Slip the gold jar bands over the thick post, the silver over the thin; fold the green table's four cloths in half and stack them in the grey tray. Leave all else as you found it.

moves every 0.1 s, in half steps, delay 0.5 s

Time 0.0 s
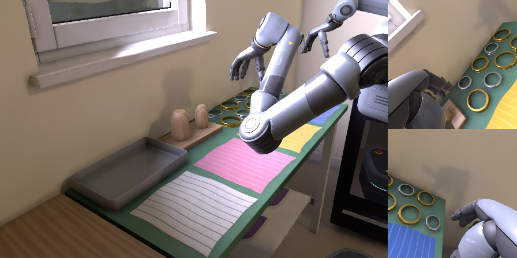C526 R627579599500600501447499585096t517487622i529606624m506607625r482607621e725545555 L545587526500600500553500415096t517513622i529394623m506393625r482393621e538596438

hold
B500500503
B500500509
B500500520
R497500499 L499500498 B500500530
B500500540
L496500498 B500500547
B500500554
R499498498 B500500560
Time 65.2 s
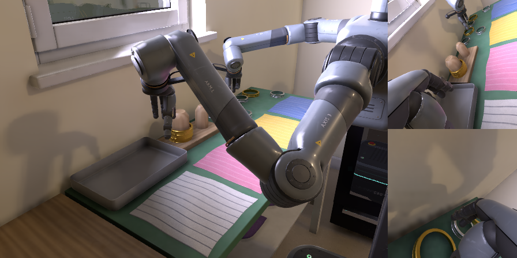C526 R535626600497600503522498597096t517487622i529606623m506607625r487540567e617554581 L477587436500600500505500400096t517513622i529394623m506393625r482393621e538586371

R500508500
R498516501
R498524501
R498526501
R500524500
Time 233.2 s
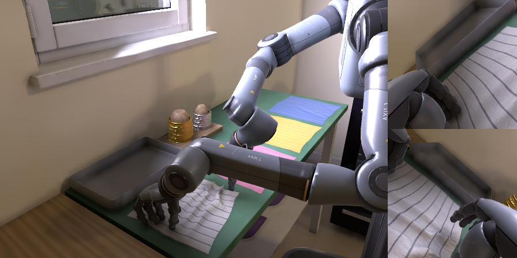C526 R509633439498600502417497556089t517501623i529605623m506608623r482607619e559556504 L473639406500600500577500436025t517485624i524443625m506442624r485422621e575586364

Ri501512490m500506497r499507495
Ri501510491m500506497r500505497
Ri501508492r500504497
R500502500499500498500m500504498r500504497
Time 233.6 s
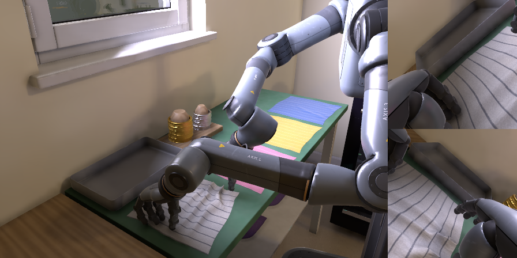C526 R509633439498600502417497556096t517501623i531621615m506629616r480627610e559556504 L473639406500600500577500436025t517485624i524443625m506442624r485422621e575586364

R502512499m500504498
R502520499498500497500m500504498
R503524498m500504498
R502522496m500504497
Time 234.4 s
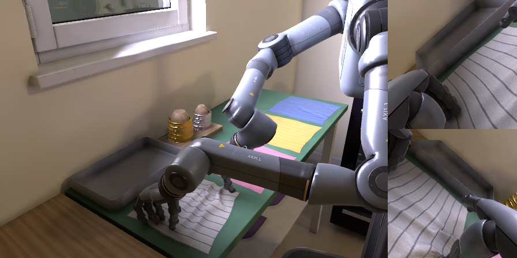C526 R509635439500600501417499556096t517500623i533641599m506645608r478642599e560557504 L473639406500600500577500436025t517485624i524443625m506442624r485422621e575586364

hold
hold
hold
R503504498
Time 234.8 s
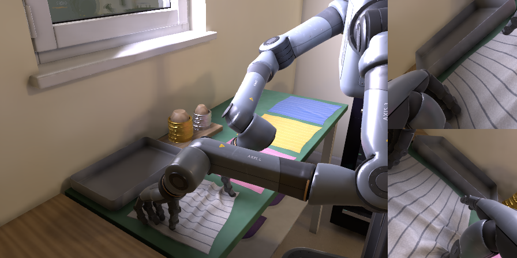C526 R510638438500600500417500556096t516501623i533641599m506650604r478642599e560559503 L473639406500600500577500436025t517485624i524443625m506442624r485422621e575585364

R509502495
R512502493500500500500
R513504490
R511502491
R513504490
R513502490500500500500
R514504489499500498500
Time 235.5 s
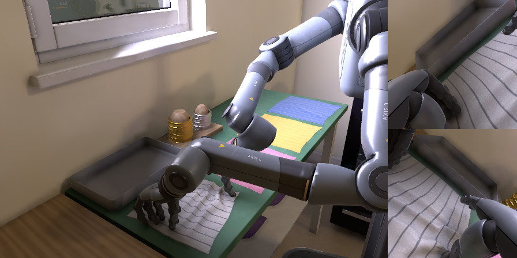C526 R510638438500600500417500556096t516502624i533641599m506650604r478642599e560559503 L473639406500600500577500436025t517485624i524443625m506442624r485422621e575585364

R511502491
R511502491
R511502491
R509500492
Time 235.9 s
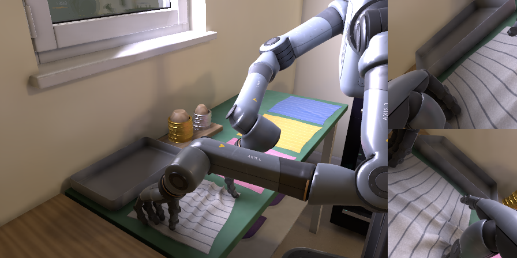C526 R512638437500600500417500556096t516504624i533641599m506650604r478642599e561559502 L473639406500600500577500436025t517485624i524443625m506442624r485422621e575585364

R509502492499500498500
R510504494
R510504494
R509502492
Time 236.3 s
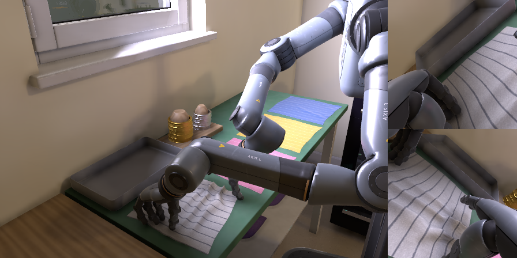C526 R515638434501600499417501556096t516502624i533641599m506650604r478642599e561559501 L473639406500600500577500436025t517485624i524443625m506442624r485422621e575586364

R508502493
hold
hold
R501488497
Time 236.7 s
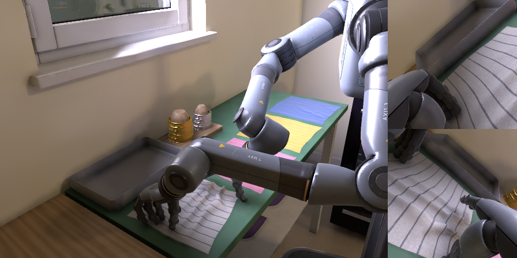C526 R517639433502600499417502556096t516502624i533641599m506650604r478642599e561560500 L473639406500600500577500436025t517485624i524443625m506442624r485422621e575586364

R498476501
R482474513501500502500
R469482523501500502500
R469490523501500502500
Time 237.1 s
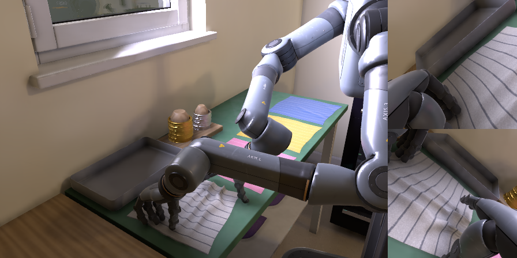C526 R518639432502600499417502556096t516504624i533641599m506650604r478642599e562560499 L473639406500600500577500436025t517485624i524443625m506442624r485422621e575585364

R475496520501500502500
R485498509
hold
R500500500
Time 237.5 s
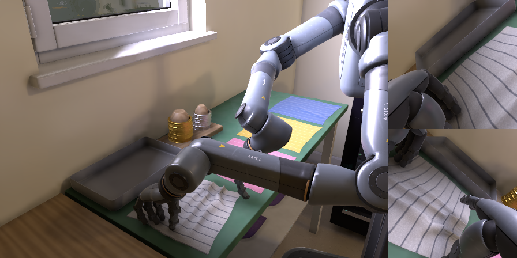C526 R517635433501600499417502556096t516501624i533641599m506650604r478642599e560558501 L473639406500600500577500436025t517485624i524443625m506442624r485422621e575586364

hold
hold
hold
Rt498485497
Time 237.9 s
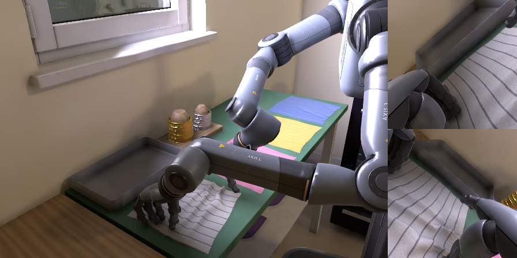C526 R512633437500600500417501556096t516501624i533641599m506650604r478642599e559556503 L473639406500600500577500436025t517485624i524443625m506442624r485422621e575586364

Rt499489499
Rt500494500
Rt501503501
Rt501508501
Rt501507501
Rt500503501
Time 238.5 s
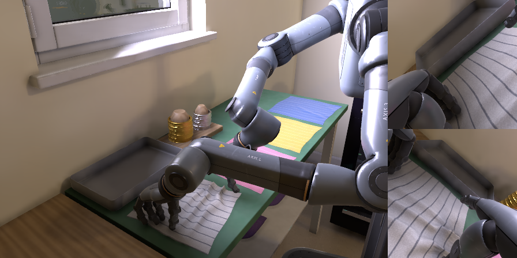C526 R512633437500600500417500556096t516499623i533641599m506650604r478642599e559556503 L473639406500600500577500436025t517485624i524443625m506442624r485422621e575586364

Rt500498500
hold
Rt500499500
Rt500501500
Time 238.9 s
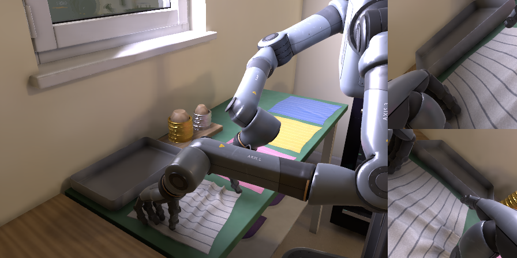C526 R512633437500600500417500556096t516494623i533641599m506650604r478642599e559556503 L473639406500600500577500436025t517485624i524443625m506442624r485422621e575586364

hold
Rt500502500
Rt500501500
Rt500499500
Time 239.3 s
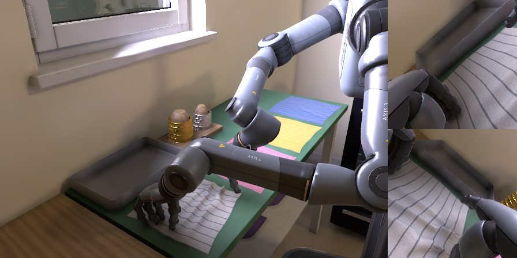C526 R512633437500600500417500556096t516496624i533641599m506650604r478642599e559556503 L473639406500600500577500436025t517485624i524443625m506442624r485422621e575586364

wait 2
Rt500500501
Rt500501500
Rt500502500
Rt500498499
hold
Rt500502501
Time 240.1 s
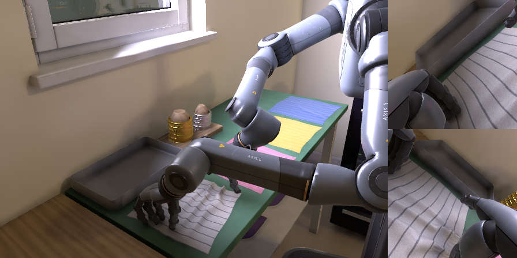C526 R512633437500600500417500556096t516497624i533641599m506650604r478642599e559556503 L473639406500600500577500436025t517485624i524443625m506442624r485422621e575586364

Rt501505501
Rt501506501
Rt501506501
Rt500502500
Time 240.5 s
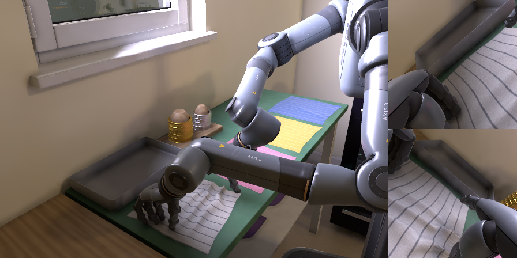C526 R512633437500600500417500556096t516497624i533641599m506650604r478642599e559556503 L473639406500600500577500436025t517485624i524443625m506442624r485422621e575586364

hold
Rt500499500
Rt500498500
hold
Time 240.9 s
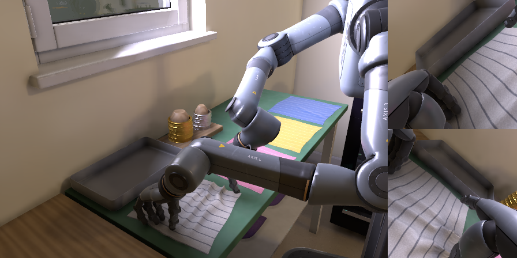C526 R512633437500600500417500556096t517500625i533641599m506650604r478642599e559556503 L473639406500600500577500436025t517485624i524443625m506442624r485422621e575586364

Rt500500501
hold
Rt499492498
Rt500500499
Rt502515501
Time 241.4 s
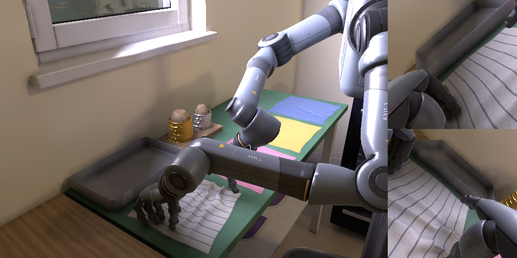C526 R512633437500600500417500556096t517501625i533641599m506650604r478642599e559556503 L473639406500600500577500436025t517485624i524443625m506442624r485422621e575586364

Rt503522502
Rt502515502
hold
hold
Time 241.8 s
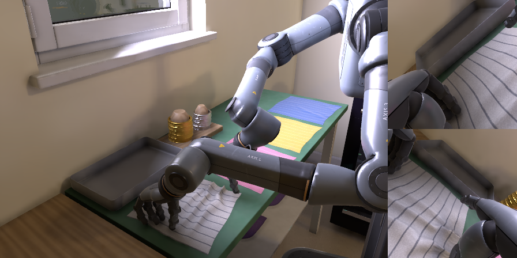C526 R512633437500600500417500556096t516498625i533641599m506650604r478642599e559556503 L473639406500600500577500436025t517485624i524443625m506442624r485422621e575586364

Rt500502500
hold
Rt500502500
hold
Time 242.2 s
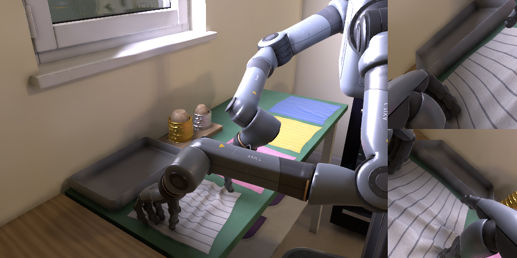C526 R512633437500600500417500556096t519517627i533641599m506650604r478642599e559556503 L473639406500600500577500436025t517485624i524443625m506442624r485422621e575586364

hold
R498506501t500501500
R497514502
R498520504501500502500
R498520501
R500518500
R498512501
Rt500494500
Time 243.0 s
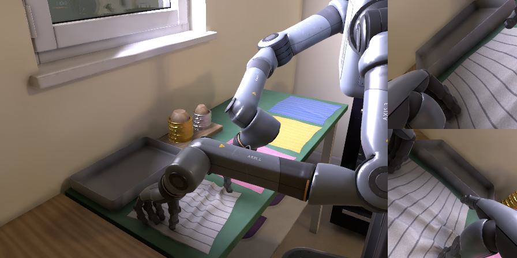C526 R512634437500600500417500556096t519519627i533641599m506650604r478642599e559556503 L473639406500600500577500436025t517485624i524443625m506442624r485422621e575586364

hold
R501506502
hold
hold
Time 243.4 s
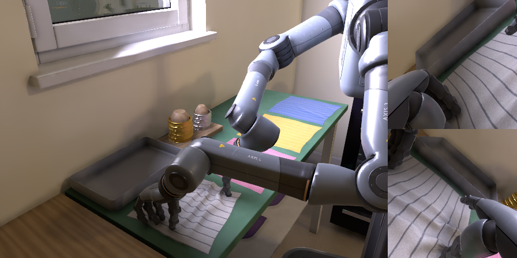C526 R511638437499600500417500556096t519520627i533641599m506650604r478642599e560558502 L473639406500600500577500436025t517485624i524443625m506442624r485422621e575585364

hold
R505508497
R509506495
R512506493499500498500
